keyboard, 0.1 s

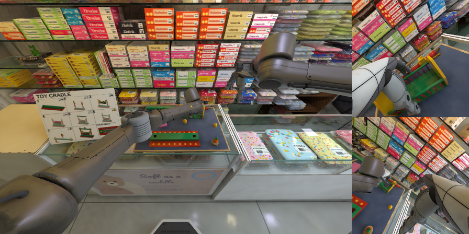R 267 299 475, 0 100 0, 0 0 100, 104, tips 9 -10 133, 26 112 135, 6 113 135, -11 43 71. L 113 562 658, 0 100 0, -10 0 -100, 92, tips 10 3 134, 25 -105 135, 6 -105 135, -11 -43 71. Base. Head 0 43. Camera 1480, 0 68 73, 100 0 0

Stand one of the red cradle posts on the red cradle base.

L> x3 thumb 0 -2 0 index 0 3 0 middle 0 2 0
